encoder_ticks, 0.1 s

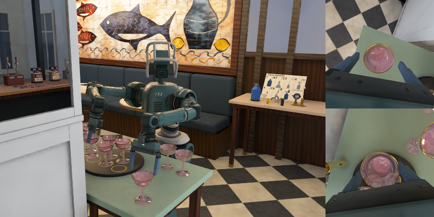R joints 103 17 -101 81 -90 90 -68, 538 -84 983, 17 -18 -97, -76 -65 -1, 93. L joints 97 42 -96 49 -90 79 18, 640 415 985, 24 4 -97, 19 -98 1, 110. Torso joints 371. Base. Camera 1434 1163 1512, -75 -61 -23, -63 77 2
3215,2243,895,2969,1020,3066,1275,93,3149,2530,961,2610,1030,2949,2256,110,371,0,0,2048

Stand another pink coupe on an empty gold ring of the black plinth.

3209,2238,893,2972,1016,3062,1284,86,3135,2532,961,2613,1028,2935,2258,110,371,0,0,2048
